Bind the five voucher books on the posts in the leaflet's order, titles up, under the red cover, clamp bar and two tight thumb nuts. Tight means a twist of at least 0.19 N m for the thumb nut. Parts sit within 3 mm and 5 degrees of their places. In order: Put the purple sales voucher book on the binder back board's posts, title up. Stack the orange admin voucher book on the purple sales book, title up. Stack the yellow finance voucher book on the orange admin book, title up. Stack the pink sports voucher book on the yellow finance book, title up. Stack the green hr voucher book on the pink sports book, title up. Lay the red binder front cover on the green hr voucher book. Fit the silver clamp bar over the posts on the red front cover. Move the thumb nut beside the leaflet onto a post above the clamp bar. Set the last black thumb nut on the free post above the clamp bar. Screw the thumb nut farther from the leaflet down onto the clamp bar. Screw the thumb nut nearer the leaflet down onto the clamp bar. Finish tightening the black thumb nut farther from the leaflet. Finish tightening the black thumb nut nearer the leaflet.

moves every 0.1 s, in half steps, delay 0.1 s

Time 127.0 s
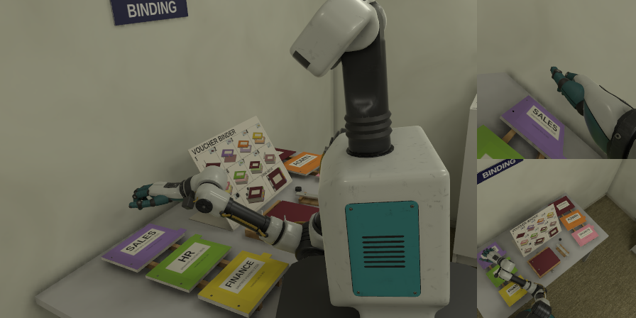C520 R426635512446583514420444522000t564596580i523580605m505584611r487579606l468569591e539648481

R422528549
R422536549
R427548546
R442562537
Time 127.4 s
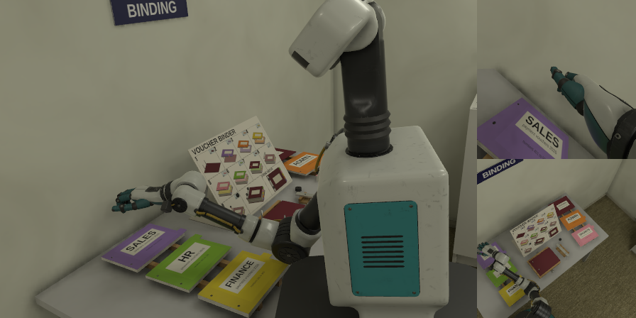C520 R409642522446583514420445522000t564596580i523580605m505584611r487579606l468569591e525644480

R456574529
R471580518
R481576510
R488556505
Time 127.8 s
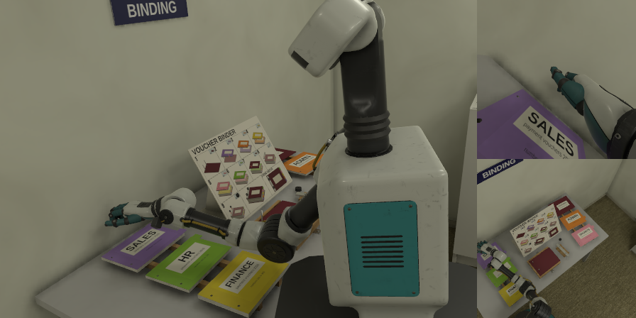C520 R400658528446583514420445522000t564596580i523580605m505584611r487579606l468569591e516640479

R495534505
R498514500
hold
hold
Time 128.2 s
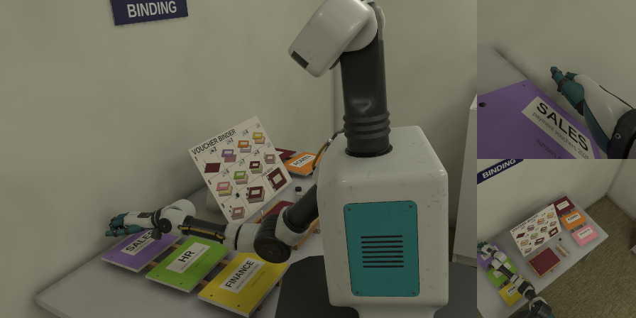C520 R399665529446583514420444522000t564596580i523580605m505584611r487579606l468569591e514639478

R502496499
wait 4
R501492496
hold
R501492496
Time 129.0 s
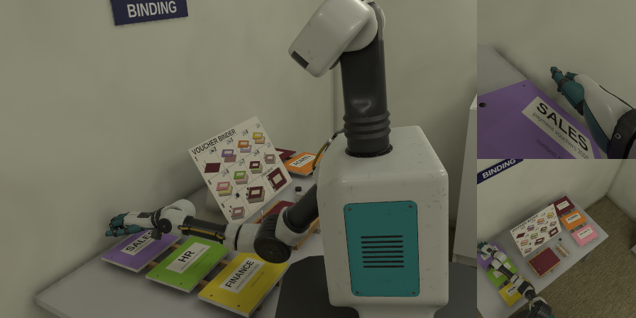C520 R399665529446583515420444522000t564596580i523580605m505584611r487579606l468569591e514639478

R503494497
hold
hold
R500508500501500502500
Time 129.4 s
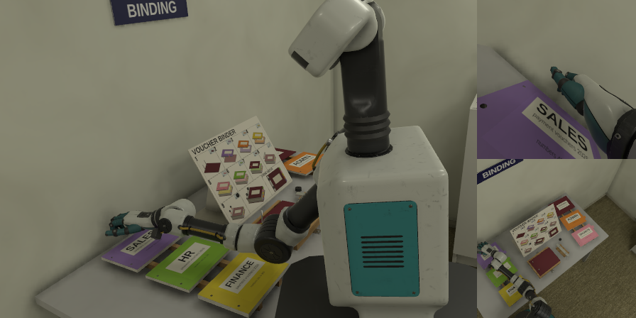C520 R399664529446583515420444522000t564596580i523580605m505584611r487579606l468569591e514640478

R502522500
R502536500501500502500
R502538500
R502534499502500499500
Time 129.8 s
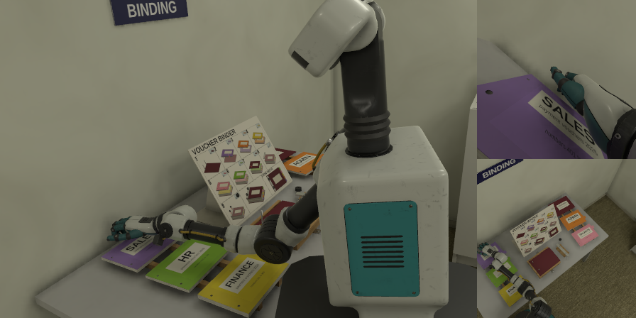C520 R399670529445582515421443521000t564596580i523580605m505584611r487579606l468569591e514640477

R503526497505500497500
R505520497506498493500
R507516498506498493500m500486492r501486492
R502504499503496495500
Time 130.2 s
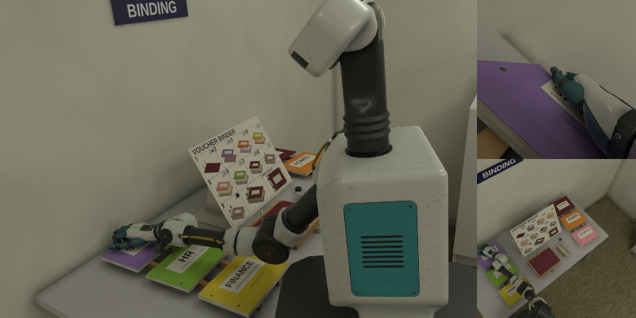C520 R399676529447583517419445519000t564596580i523581605m505583610r487578605l468569591e513639477

R501498496501496494500i500497498m500490495r501491494l500497498
R499496498499496494500i500493495m500496498r500497498l501495496
R499496496499496496500t498501499i500493495m500496497r500496497l501495496
R499498496499496496500t496502499i500493496m500495496r500496497l501495497
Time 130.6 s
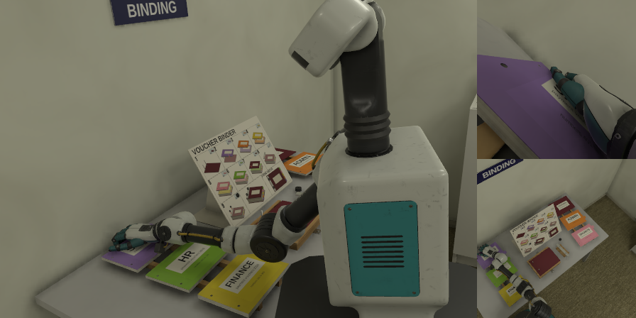C520 R399677529450585516416448516000t564596580i523576601m505570602r488565597l469566588e512638477

R499498496499496496500t495502499i500493496m500494495r500495496l500496498
R499500496499496496500t496502499i500493496m500494495r500495496l500496497
R501500494499496496500t497501500i499494496m500495495r500496496l500496497
R502500492496496499500t499500500r500497497
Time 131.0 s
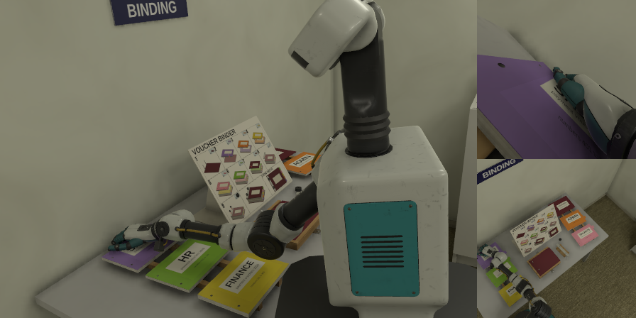C520 R399677529452587514414451514000t559598578i523567596m505563596r488558592l469561585e510637478

R502500492494500501500t503499501i500495495m500496495r500496496l501496497
R502498492489504502500t506497501i500495495m500496495r500497496
R502496490485506503500i500496497r500497497
R503494488483506504500t499500500i500497497m500497496r500498497l500498499
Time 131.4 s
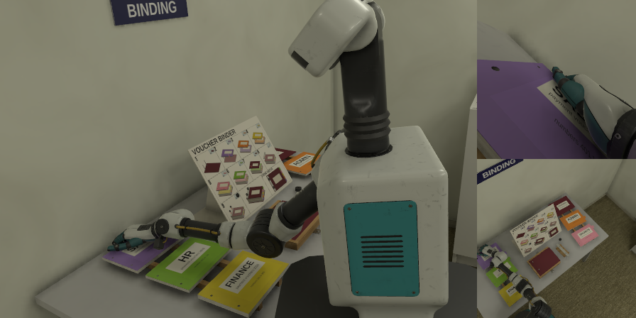C520 R399678528452588509414452518000t562597579i522562591m505559590r488554587l470558582e510636479

R502494490485508505500t495502499i500497497m500497496r501498497l500498499
R500492492486512509500t494503499i500497497m501498496r501498497
R498492491487516511500t495502499i500497496m500498496r500498497l501499499
R498494491489518514500t496502499i500497496m500498496r500498497l501499499
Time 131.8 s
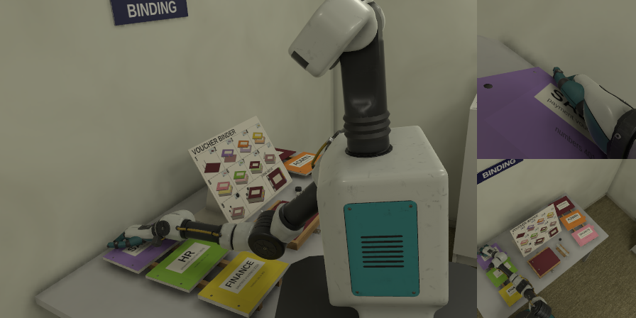C520 R398677527449586502418450529000t558598578i522558588m505556585r488552584l470555581e511637479

R498494493490518514500m500498496r500498497
R499492496494512509500t498501500i500498497m500498496r500499497l500499499
Ri500498496m500499496r500499496l500498497
Ri500498496m500499496r500499497
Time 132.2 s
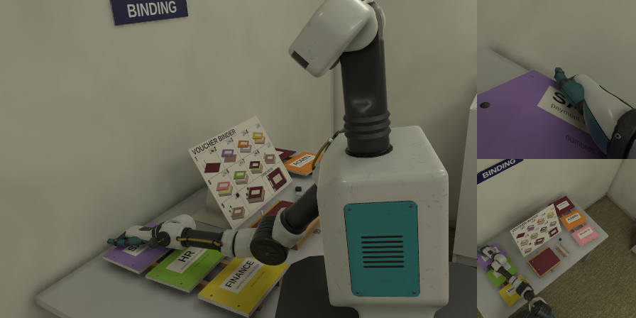C520 R398676526444583502425448540000t555600578i522555584m505554580r488550580l471554580e511639475

R501494496i500498496m500499496r500499497
Ri500498496m500499496r500499497l500499498
Rr500499497
R502492499i500499496m500499497r500499497l500498498
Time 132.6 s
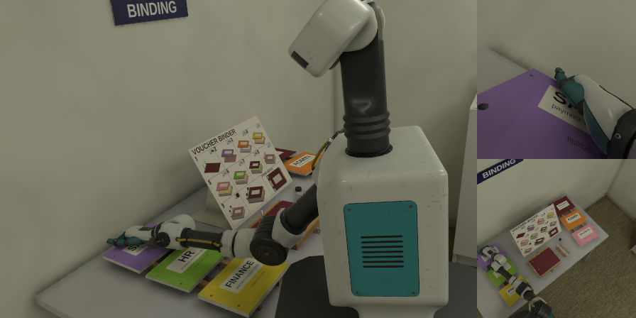C520 R397676526444583502424448540000t554600578i522553580m505552576r488549576l471553577e511639475

Ri500499496m500499497r500499497l500498498
Ri500499496m500499496r500499497
Ri500499496m500499496r500499497
R503494497r500499497l500499498
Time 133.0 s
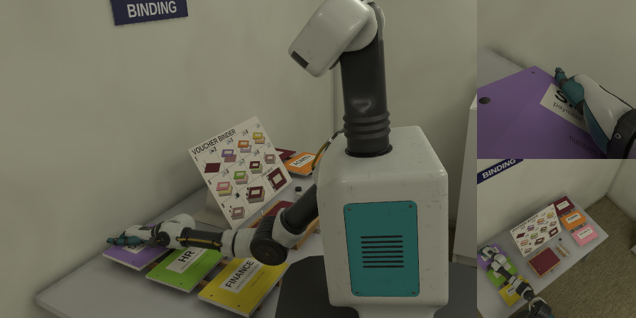C520 R397676526444583502424448540000t554600578i522551577m505551574r488548572l470551575e511639475

R503492497i500499496m500500496r500500497
Rm500500496r500500497
Rt503499501i500499496m500500496r500500497l500499498
R500494498t506497501m500500496r500500497
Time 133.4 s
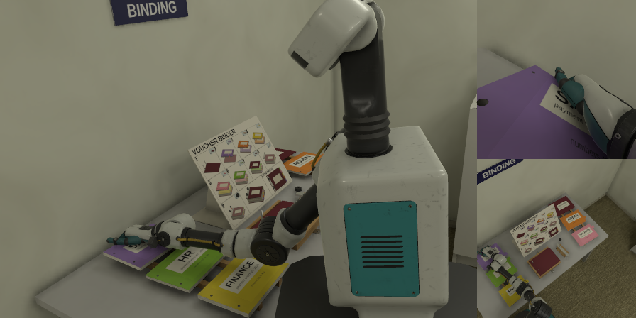C520 R398675526444583502425447540000t554600578i522550574m505550571r488547568l471550573e512639475

R500494498t508496502i500499496m500500496r500500497
R501492496t507496501r500500497l500499498
Rm500500496r500500497
R503492497i500499496r500500497
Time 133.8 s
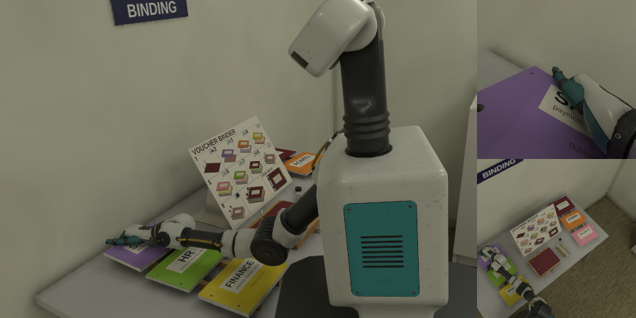C520 R397675526443582502425447540000t562597579i522548572m505548569r488547565l470549571e512639475

R502492499t502499501m500500496l500499498
Rr500500497
R500492498i501500496m500500496
Rr500500497l500499498
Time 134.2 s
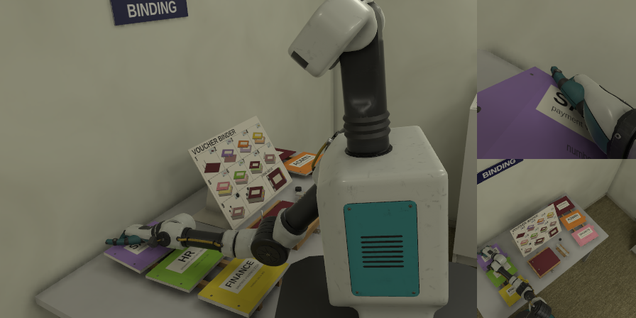C520 R397675526443582502425447540000t564596579i522547571m505546567r488546563l470549569e512639475

R502492499i500500496m500500496
R502492499r500500497
Ri500500496m500501496l500500498
Rm500501496
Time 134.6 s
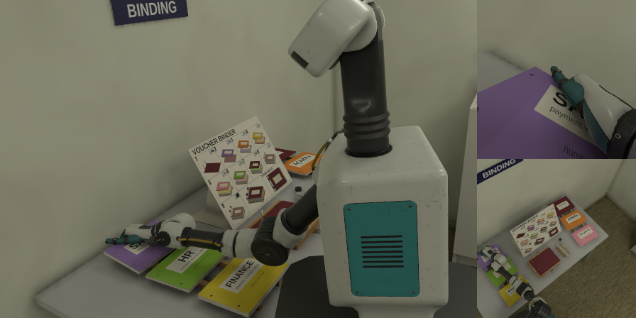C520 R397674526443582503425447540000t564596579i522546569m505545565r488545560l470548566e512639475

Rr500501497
Ri500500496m500501496l500500499
Rl500500499
Rm500501496r500501497l500500499
R501490496l500500499
R501484496499500496500m500501496l500500499
R502478499499498494500i500500496l500500499
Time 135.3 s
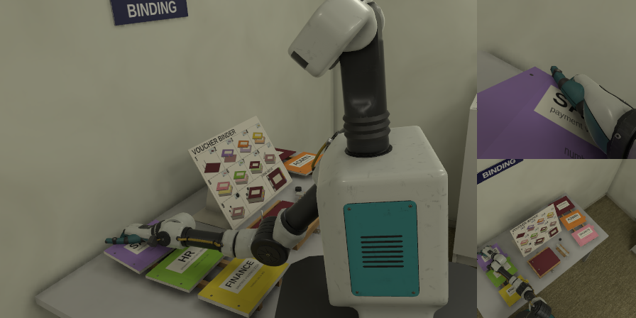C520 R397674526443582503425447540000t565596579i522545568m505544564r488544559l470548564e512639475

R500472498498498491500l500500499
R502462499497498487500m500501496l500500499
R507446496496496481500l500500499
R527442492498496481500l500500499
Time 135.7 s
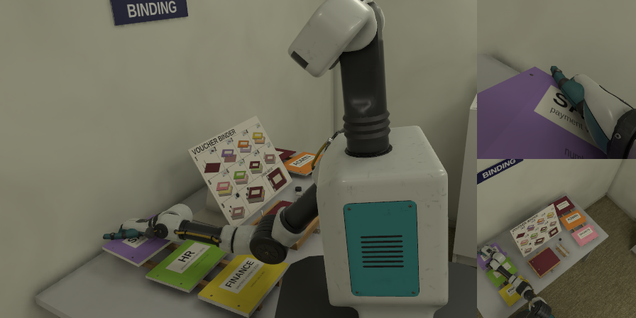C520 R398668526449586500421453540000t565596579i522545568m505544563r488544559l470548563e511639476

R555454484499498485500r500501497l500500499
R583470479498500491500l500500499
R597478474497500495500m500501496l500500499
R604482471499498496500l500500499
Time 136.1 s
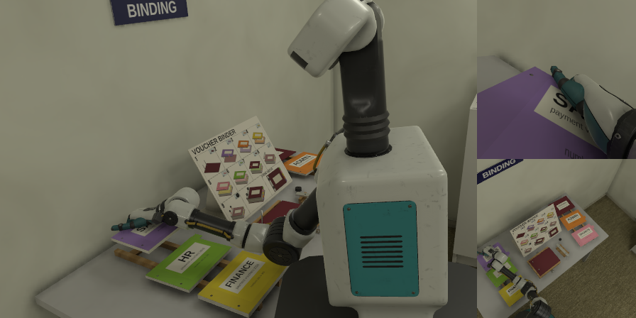C520 R410661523456590499417459539000t565596579i522545568m505544563r488544559l470548562e519642478

R604482471499498494500l500500499
R603482473l500500499
R603482473497498495500l500500499
R599484472497498495500l500500499
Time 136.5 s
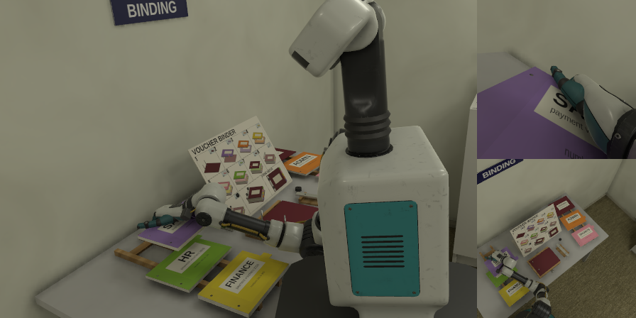C520 R431658517458591499416461539000t565596579i522544568m505544563r488544559l470548560e542647483

R593484473l500500499
R573488478499498496500l500500499
R549490485499498496500l500500499
R527494490l500500499
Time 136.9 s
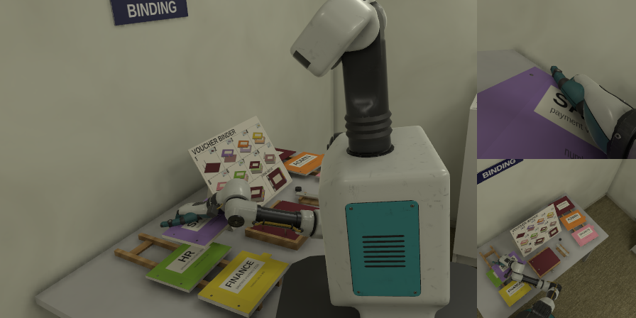C520 R448655513459591498415463539000t565596579i522544568m505544563r488544559l470548559e564643492

R512496495l500500499
Rl500500499
Rl500500499
Rl500500499
Rl500500499
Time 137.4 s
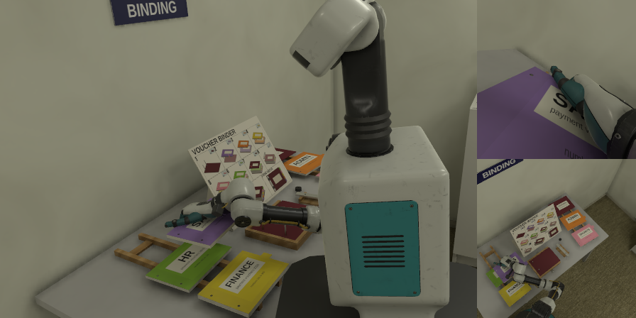C520 R451655512460592498415464539000t565596579i522544568m505544563r488543559l470548558e568640495

Rl500500499
R500496498500500498500l500500499 B499499500
B496496500
Rl500500499 B492491500
R504494499 B488486500
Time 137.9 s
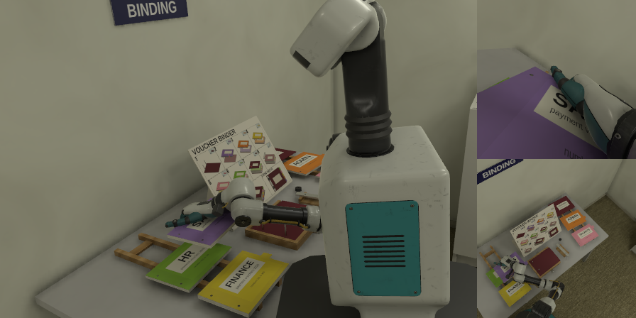C520 R451655513460592498415464538000t565596579i522544567m505544563r488543559l470548557e569640495

B483481500
Rl500500499 B479477500
B476474501
B474471501
